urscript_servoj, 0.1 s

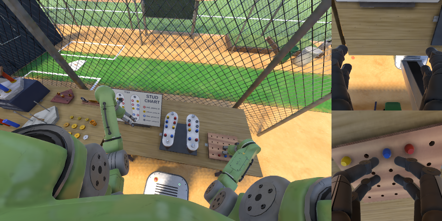R joints 37 -6 10 90 151 104 30, 383 -404 67, 14 -2 -99, 16 99 0, 25, tips 18 -20 146, 18 21 146, -18 20 147, -18 -20 147. L joints 26 -31 78 69 68 -157 132, 397 351 286, 0 0 -100, 0 -100 0, 126, tips 18 74 147, 18 -74 147, -18 -74 147, -18 74 147. Torso joints 822. Base. Camera 102 13 917, 56 10 -82, 18 -98 0
servoj([0.6449, -0.1107, 0.1716, 1.5657, 2.6391, 1.8125, 0.5184]) # right
rq_move(205) # right
set_thumb([0.018, -0.020, 0.146]) # right
set_index([0.018, 0.021, 0.146]) # right
set_middle([-0.018, 0.020, 0.147]) # right
set_ring([-0.018, -0.020, 0.147]) # right
servoj([0.4518, -0.5435, 1.3648, 1.2062, 1.1823, -2.7395, 2.3013]) # left
rq_move(0) # left
set_thumb([0.018, 0.074, 0.147]) # left
set_index([0.018, -0.074, 0.147]) # left
set_middle([-0.018, -0.074, 0.147]) # left
set_ring([-0.018, 0.074, 0.147]) # left
set_torso([0.822])
set_base([0.000, 0.000, 0.0000])

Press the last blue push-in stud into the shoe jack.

servoj([0.6413, -0.0958, 0.1481, 1.5324, 2.6650, 1.7554, 0.5456]) # right
servoj([0.4516, -0.5427, 1.3644, 1.2057, 1.1821, -2.7393, 2.3014]) # left
